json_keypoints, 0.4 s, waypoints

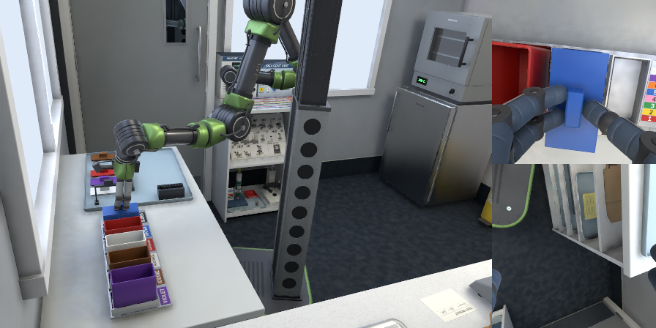R 224 -174 128, 35 18 -92, 87 31 39, 126, tips 0 -75 146, 12 74 147, -12 74 147. L 476 503 121, 12 12 -99, 39 -92 -7, 13, tips 0 16 145, 12 -15 147, -12 -15 147. Base. Camera 136 1503 746, -2 -90 -43, -100 -1 7
{"right": {"points": [182.4, -196.0, 238.4, 161.0, -196.7, 99.5, 287.9, -152.1, 156.6], "thumb": [0.0, -74.9, 145.6], "index": [11.5, 73.7, 146.7], "middle": [-11.5, 73.7, 146.7]}, "left": {"points": [462.0, 488.2, 239.1, 482.8, 487.9, 119.8, 469.9, 518.3, 122.1], "thumb": [0.0, 15.6, 145.0], "index": [11.5, -14.5, 146.9], "middle": [-11.5, -14.7, 146.5]}, "base": [0.0, 0.0, 0.000]}

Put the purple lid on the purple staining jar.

{"right": {"points": [182.8, -195.1, 238.7, 161.1, -196.3, 99.9, 288.2, -151.8, 156.6], "index": [11.5, 73.6, 146.8], "middle": [-11.5, 73.6, 146.8]}, "left": {"points": [472.8, 448.0, 272.4, 498.9, 441.1, 153.4, 495.7, 485.0, 158.4], "thumb": [0.0, 21.0, 145.0], "index": [11.5, -20.9, 146.8], "middle": [-11.5, -20.0, 146.5]}, "base": [-0.3, 0.6, 0.000]}
